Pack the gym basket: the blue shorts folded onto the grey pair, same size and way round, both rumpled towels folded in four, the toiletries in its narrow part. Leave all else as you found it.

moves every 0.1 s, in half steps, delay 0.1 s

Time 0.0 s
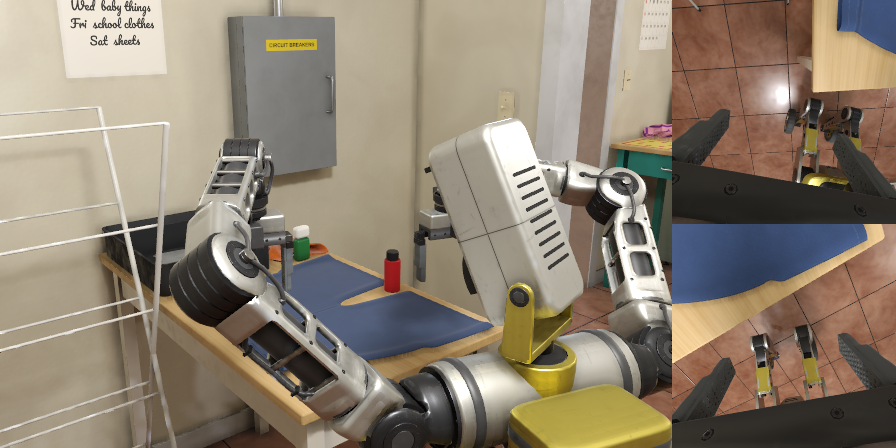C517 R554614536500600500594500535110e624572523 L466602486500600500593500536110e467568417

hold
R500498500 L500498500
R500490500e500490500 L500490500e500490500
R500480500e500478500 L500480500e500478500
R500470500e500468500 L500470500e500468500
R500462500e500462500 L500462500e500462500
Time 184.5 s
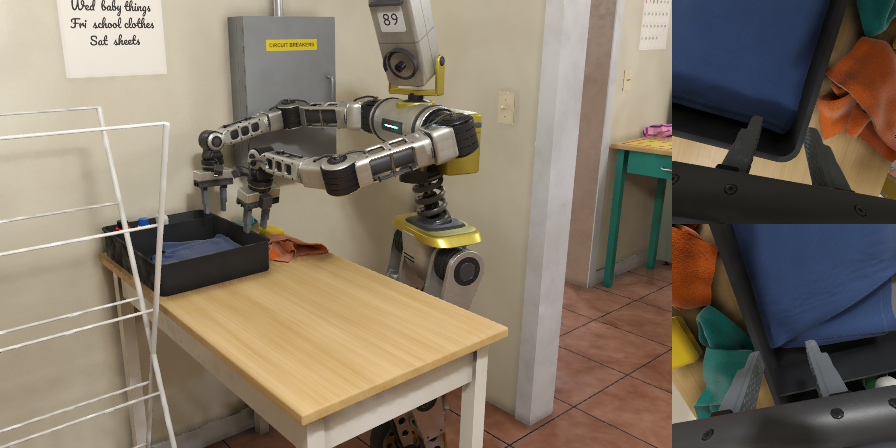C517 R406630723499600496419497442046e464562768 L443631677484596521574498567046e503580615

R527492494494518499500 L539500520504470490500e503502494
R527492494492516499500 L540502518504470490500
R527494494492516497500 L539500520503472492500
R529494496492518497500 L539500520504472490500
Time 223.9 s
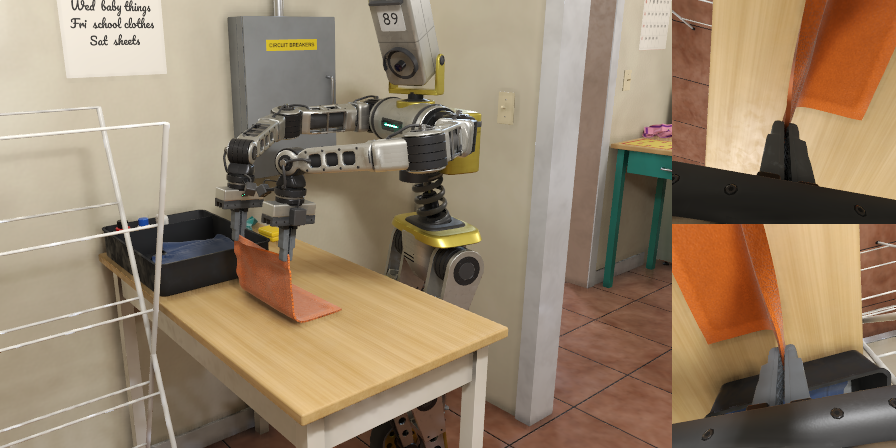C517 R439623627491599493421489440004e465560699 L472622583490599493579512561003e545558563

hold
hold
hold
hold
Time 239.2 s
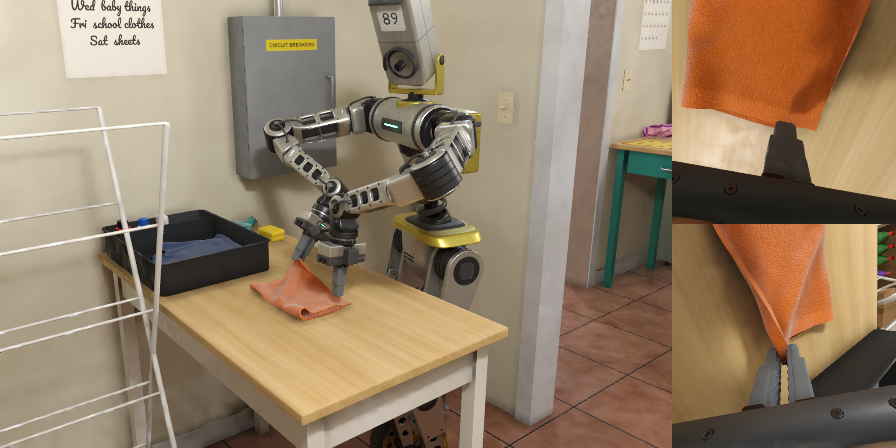C517 R473647653451579462438438452009e457573724 L500653606490599492577513562000e550570562

L500500500
L502502502500500500540
L507504507500500498540
L510508514502502498536
L510508516502502498500
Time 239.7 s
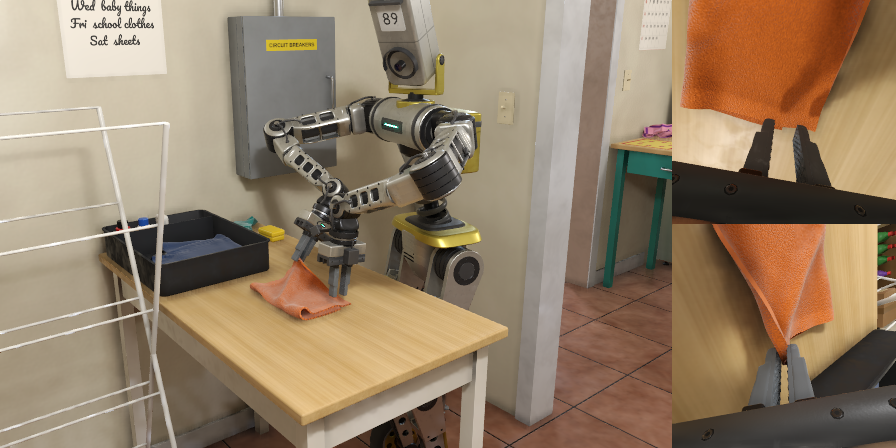C517 R473647653451579462438438452009e457573724 L501653607490599492577513562037e550570562

L512508516502502498500
L512508514
L508510511500502498500
L505516507
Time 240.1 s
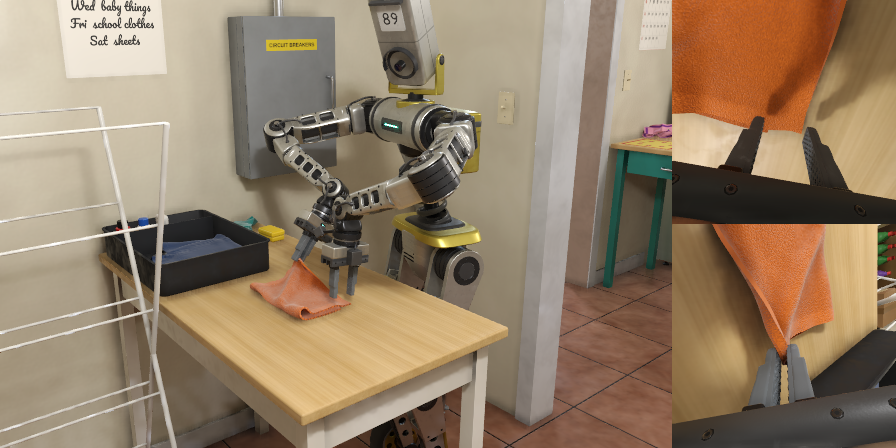C517 R473648653451579462438438452009e457573724 L503655610491599493578511561042e549572562

L502522502
L500524500
L500520500
hold
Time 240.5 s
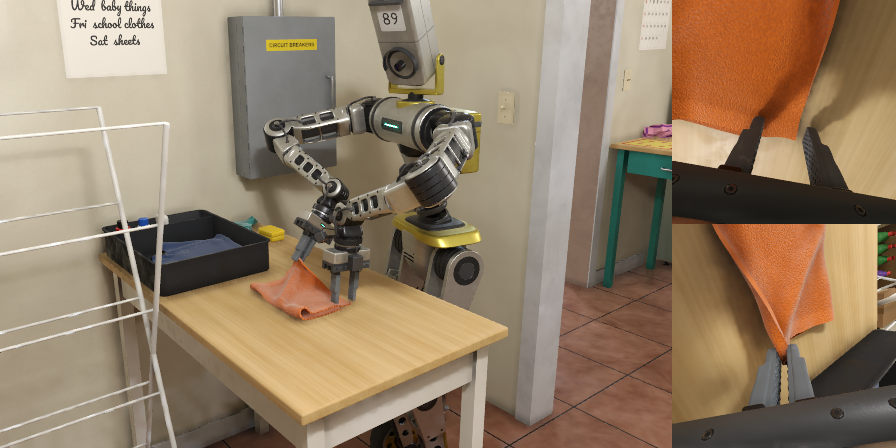C517 R473647653451579462438438452009e457573724 L504659611492599493579511560042e548574563

hold
L500504500
hold
L500504500
L500504500502500500495
L498504498
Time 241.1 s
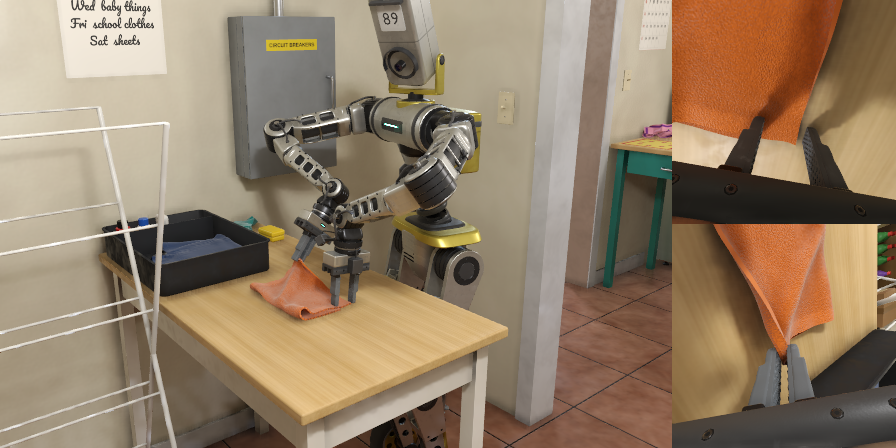C517 R473647653451579462438438452009e458573724 L504660611492599493579511560042e548575563

L497504495500500500494
L497504495
L497504495500500498494
L495504495
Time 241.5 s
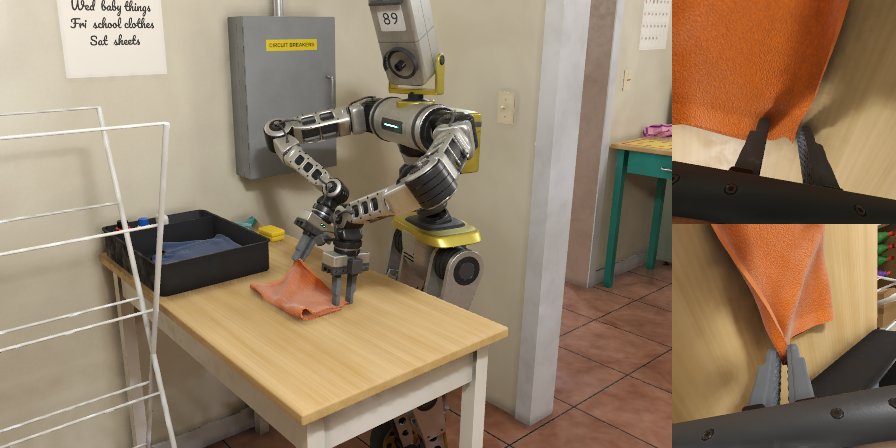C517 R473647653451579462438438452009e457573724 L503660611491599493579511560031e548574563

L495504495500500498494
L495504495
L497504495500500500495
L495504495
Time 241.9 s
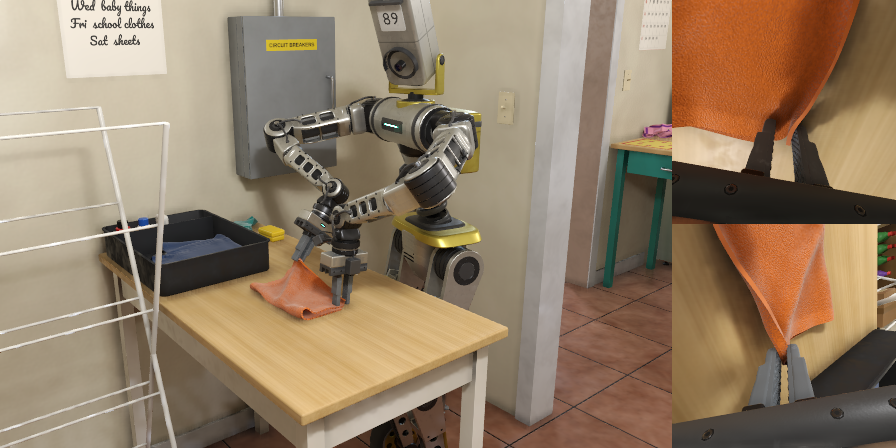C517 R473647653451579462438438452009e457573724 L502660610492599494579511560019e548574563

L497506495500500500495
L495506495
L497506495500500498495
L495506493500498498495
